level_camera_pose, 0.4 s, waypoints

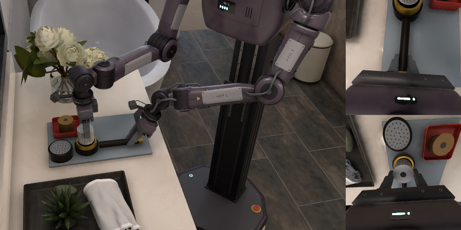R -239 952 1104, 1 100 1, -30 0 95, 54. L -90 1030 1143, -53 84 -13, -24 0 97, 24. Base. Camera 1057, 4 62 78, 100 -6 0
R440738526501600501470500595054 L477757536447584487476500597024 B500500500

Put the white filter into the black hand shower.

R440744526500600500470500595050 L478758536447584487475500597013
